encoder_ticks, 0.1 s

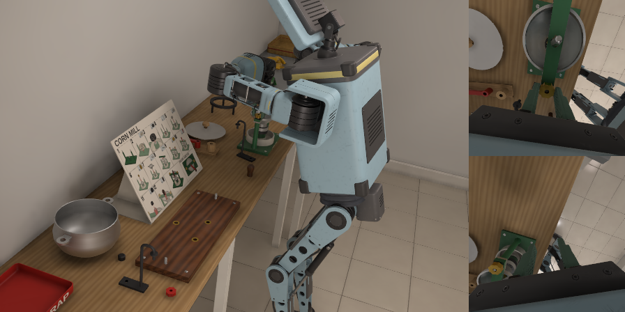R joints 98 92 -81 136 90 -89 94, 299 -392 180, 0 0 -100, -76 -65 0, 42. L joints 110 -4 -93 95 -88 86 -166, 348 -112 172, -1 -1 -100, -100 -8 1, 29. Torso joints 469. Base. Camera -445 1727 1020, 38 -80 -47, -87 -48 10
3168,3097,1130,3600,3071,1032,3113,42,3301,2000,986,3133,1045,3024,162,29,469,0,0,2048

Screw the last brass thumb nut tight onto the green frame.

3169,3097,1130,3600,3071,1031,3112,42,3302,2000,986,3134,1044,3023,294,39,469,0,0,2048
